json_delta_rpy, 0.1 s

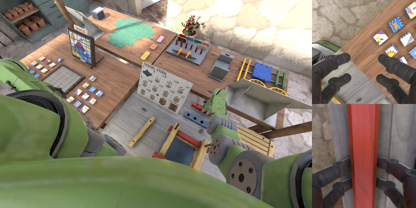R 548 -316 19, 0 0 -100, -94 35 0, 27, tips 18 -21 146, 18 22 146, -18 21 146, -18 -22 146. L 271 604 337, 0 1 -100, 89 46 0, 41, tips 19 28 146, 18 -29 147, -18 -29 146, -18 29 146. Base. Camera 94 14 908, 43 9 -90, 20 -98 0

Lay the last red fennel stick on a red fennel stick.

{"right": {"position": {"x": 0.0, "y": 0.1, "z": 4.5}, "grip": 0.10}}
